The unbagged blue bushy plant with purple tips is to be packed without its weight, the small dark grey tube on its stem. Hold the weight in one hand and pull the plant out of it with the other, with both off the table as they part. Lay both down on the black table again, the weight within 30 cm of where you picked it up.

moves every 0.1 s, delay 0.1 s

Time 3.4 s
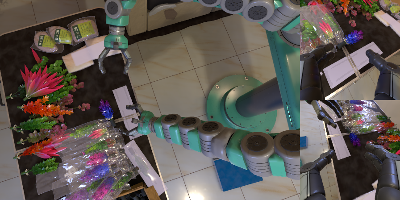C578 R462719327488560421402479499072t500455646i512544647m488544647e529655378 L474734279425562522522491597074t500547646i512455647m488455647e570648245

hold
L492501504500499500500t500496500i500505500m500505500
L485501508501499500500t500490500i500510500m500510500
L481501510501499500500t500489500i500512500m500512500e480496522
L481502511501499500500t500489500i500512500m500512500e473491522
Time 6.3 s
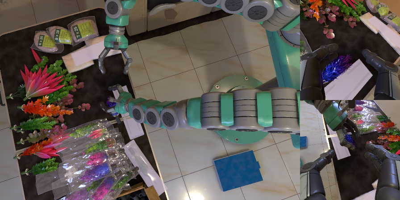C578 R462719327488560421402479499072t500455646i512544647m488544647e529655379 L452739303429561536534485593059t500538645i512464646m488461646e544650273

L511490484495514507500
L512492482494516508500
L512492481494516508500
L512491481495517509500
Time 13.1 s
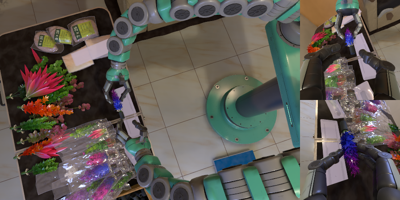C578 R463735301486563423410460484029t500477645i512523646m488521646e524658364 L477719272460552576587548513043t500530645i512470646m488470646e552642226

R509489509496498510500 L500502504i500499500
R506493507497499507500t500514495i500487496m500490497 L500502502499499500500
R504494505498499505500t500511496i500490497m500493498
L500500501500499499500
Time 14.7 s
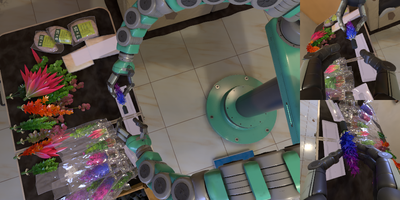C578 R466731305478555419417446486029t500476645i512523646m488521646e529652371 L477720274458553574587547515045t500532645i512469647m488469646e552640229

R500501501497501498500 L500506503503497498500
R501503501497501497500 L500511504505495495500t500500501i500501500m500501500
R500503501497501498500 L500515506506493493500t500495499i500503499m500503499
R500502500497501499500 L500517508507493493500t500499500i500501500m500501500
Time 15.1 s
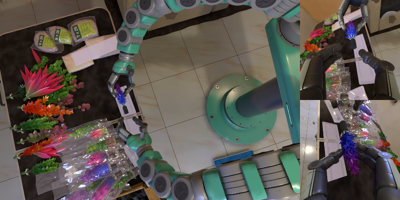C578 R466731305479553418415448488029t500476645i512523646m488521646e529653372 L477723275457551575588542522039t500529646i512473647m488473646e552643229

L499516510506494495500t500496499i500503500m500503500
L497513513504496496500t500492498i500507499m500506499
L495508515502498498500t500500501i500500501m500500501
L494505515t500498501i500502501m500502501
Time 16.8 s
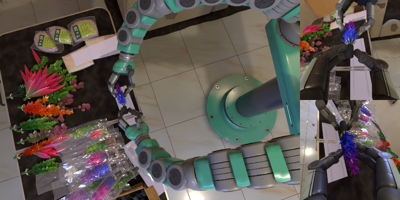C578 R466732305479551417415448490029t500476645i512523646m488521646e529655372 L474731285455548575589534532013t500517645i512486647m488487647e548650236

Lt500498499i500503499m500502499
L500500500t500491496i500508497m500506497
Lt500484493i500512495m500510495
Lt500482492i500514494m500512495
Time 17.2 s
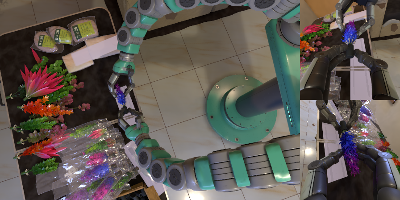C578 R466732305479551417415448490029t500476645i512523646m488521646e529655372 L474731285455548575589534532010t500516645i512488647m488489646e548650236

hold
Lt500484493
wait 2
R498500504
R497499508
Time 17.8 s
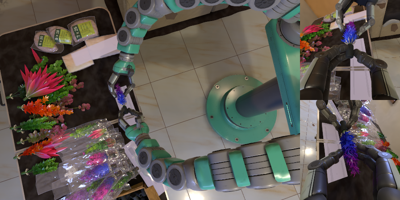C578 R466732305479551417415448490029t500476645i512523646m488521646e529655372 L474731285455548575589534532008t500514645i512488647m488490646e548650236

R497499510t500513496i500489497
R497499509t500512496i500490497
R496500510
R496500511
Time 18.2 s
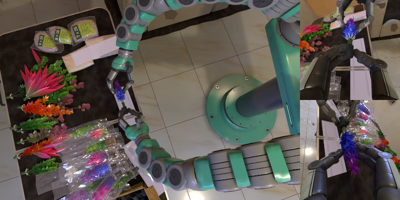C578 R465731310479551417415448490029t500476645i512523646m488521646e528655375 L474731285455548575589534532008t500514645i512488647m488490646e548650236

R495500515
R494500518
R495500516
R497501511
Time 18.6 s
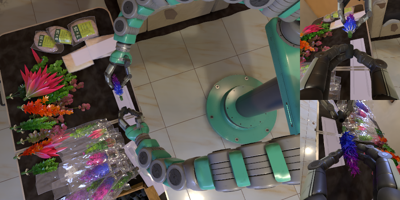C578 R462731316479551417415448490029t500476645i512523646m488521646e527657379 L474731285455548575589534532008t500514645i512488647m488490646e548650236

R498501506
hold
hold
hold
R498501502500503498500 L496502503500498499500
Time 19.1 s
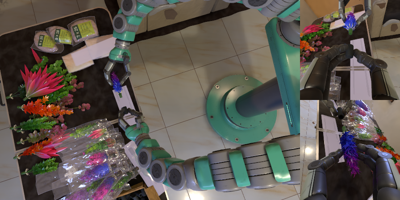C578 R462731319479551417415448490029t500476645i512523646m488521646e527658381 L474731285455548575589534532008t500514645i512488647m488490646e548650236

R495503504499506497500 L491504506499495499500
R491506507498510495500 L486506510497493498500
R489508509497514493500 L482508513496491498500
R488508511497516492500 L478510516496488498500
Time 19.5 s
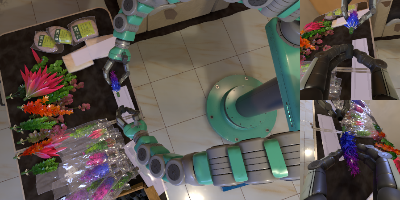C578 R459732320474551418412452498029t500476645i512523646m488521646e528658381 L470733288451550571587533537008t500514645i512488647m488490646e547651240

R487508511496517492500t500514496i500489497m500492498 L475512517495486497500
R486509512496517492500t500512496i500490497m500493498 L474512518495486497500
R486509511497517492500t500513496i500489497m500492498 L476512518495487498500
R486509510497517492500t500515495i500487496m500490497 L479513515495488498500
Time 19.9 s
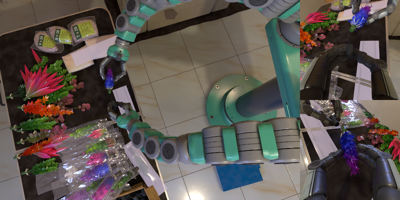C578 R453736325461550423410464522029t500476645i512523646m488521646e529660382 L459738294442557559581532549008t500514645i512488647m488490646e544652253

R486509510497517493500t500517494i500486496m500489497 L483515512496490498500
R488511509497516493500 L488518509498494499500
R489514507498513494500 L491520506499496499500
R491519501499508496500 L494517505
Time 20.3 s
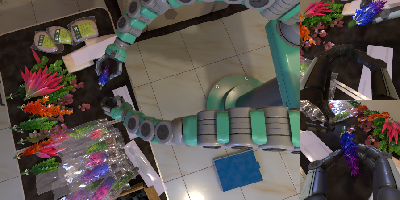C578 R447740330449551431414476546028t500477645i512523646m488521646e530662380 L452744299437561548575532557008t500514645i512488647m488490646e541657262

R493522497500505498500 L496514503
R495519497 L498513500
R497513498 L499510500
R499510499t500511496i500490497m500493498 L500508499
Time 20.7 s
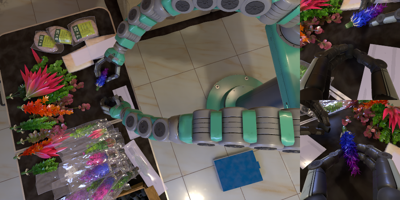C578 R444749330445553435417480553028t500477645i512523646m488521646e528669377 L450750301437561547574532559008t500514645i512488647m488490646e539663263

R500509500 L500507499
R501506500
L500501500
Rt500513496i500488497m500491498
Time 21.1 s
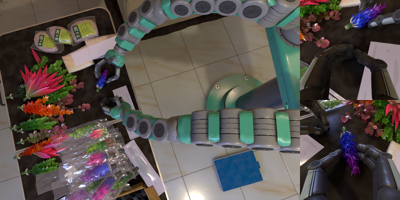C578 R444752329445553435418479553029t500477645i512524646m488521646e528672376 L450753301436561547574532559008t500514645i512488647m488490646e539665263

Rt500515495i500487496m500490497
Rt500512497i500489497m500492498 Lt500488496i500511496m500508497
Rt500504499i500496499m500497499 Lt500496499i500504499m500503499
Rt500499500i500501500m500501500 Lt500501500i500499500m500499500
Rt500498500i500501500m500501500 L500500500t500501500m500499500
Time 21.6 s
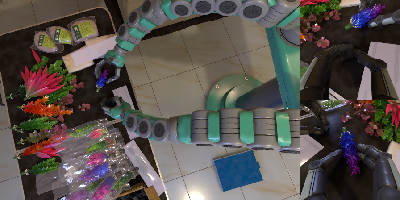C578 R444752329445553435418479553029t500477645i512524647m488522646e528672375 L450753301436561547574532559008t500514645i512487647m488490646e539665263

Rt500498500i500502500m500502500 Lt500502499i500499499m500499499
Rt500498500i500503500m500502500 Lt500503500i500498500m500498500
Rt500494500i500506500m500507500 Lt500507500i500493500m500493500
Rt500492500i500507500m500509500 Lt500512501i500490500m500487500
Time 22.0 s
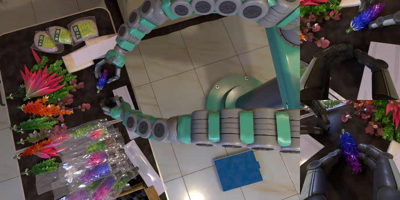C578 R444753329445553435418479553034t500474645i512526647m488524646e528672376 L450753301436561547574532559012t500516644i512485647m488488646e539665263

Rt500493500 Lt500514501m500490500
Rt500494500 Lt500514501i500495499
Rt500495500 Lt500512501
Rt500495501 Lt500511502
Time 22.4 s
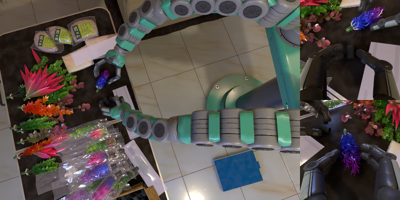C578 R444752329445553435418479553048t500468645i512533647m488532646e528672376 L450752300436561547574532559030t500524644i512476647m488477646e539665263

Lt500510502
L501502501499500500500
hold
L501502501t500509502
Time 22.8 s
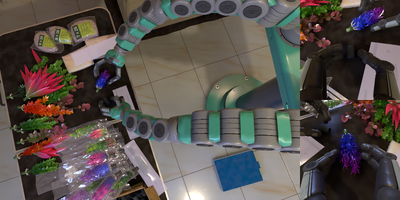C578 R444752330445553435418479553050t500466645i512533647m488533646e528672376 L450752300436561547574532559034t500527644i512476646m488476646e539665263

hold
R500501500 L500501501t500508502
R500500500t500494500i500503499m500503500 L501500501t500513502i500495500m500494500
R503495502t500488500i500507500m500508500 L504496499t500515501i500493500m500492500
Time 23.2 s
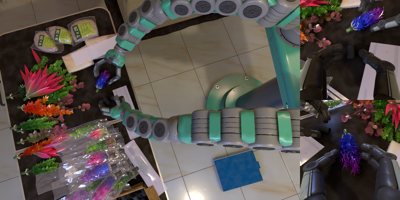C578 R444752330445553435418479553051t500465645i512533647m488533646e528672376 L450751300436561546574533559037t500530645i512476646m488476646e539664264

R506489504t500488500i500507500 L507491498t500514501
R508485506t500495500 L509486497t500507500
R509483508i500504500m500504500 L511483496t500500499i500492500m500493500
R512480509t500497500i500508500m500508500 L514479494t500502499i500488500m500488500
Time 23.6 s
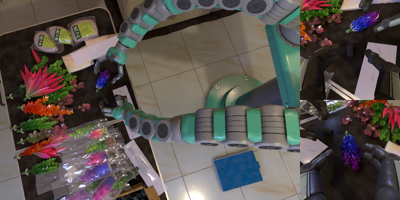C578 R447748332445553435418479553068t500455646i512540647m488540646e530667378 L453747299436561546574533559058t500544646i512469646m488469646e541659264

R516478509t500491500i500513500m500513500 L518477493t500507499i500483500m500484500
R521473512 L523471492t500512500i500483500m500483500e515465494
R525467515 L527466490t500509500e519459492
R527467515 L528465489e520459489
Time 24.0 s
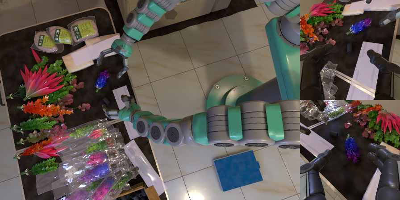C578 R455737336444553436418479554087t500447646i512551647m488551647e535656385 L462736295435561546574533559083t500551646i512451647m488452647e546647263

R526468514 L528467491
R522473513 L523472492
R518478511 L519477493
R513484508 L514484495
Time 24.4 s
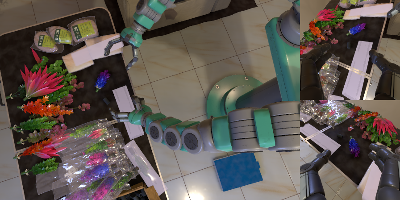C578 R465725342444553436418479554090t500446646i512553647m488553646e545642396 L472723291435561546573533559089t500554646i512448646m488448647e555631259

R508489505 L509488496
R504495503 L505494498
hold
hold
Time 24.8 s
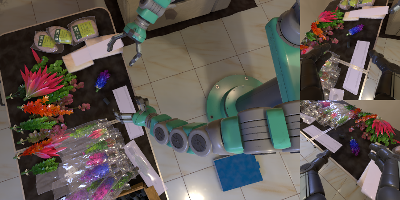C578 R468720344445553436418479553090t500446646i512553647m488553646e548637400 L476719290436561546574533559089t500554646i512448646m488448647e559626259

hold
hold
hold
hold
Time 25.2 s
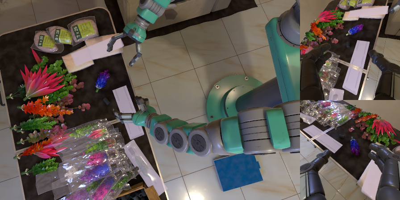C578 R468720344445553435418479553090t500446646i512553647m488553646e548637399 L476719290436561546574533559089t500554646i512448646m488448647e559626259

hold
hold
hold
hold
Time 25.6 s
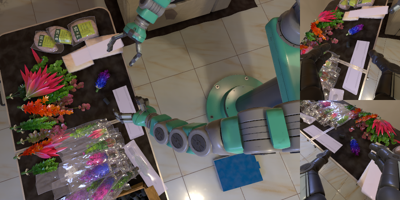C578 R468720344445553435418479553090t500446646i512553647m488553646e548637399 L476719290436561546574533559089t500554646i512448646m488448647e559626259

done
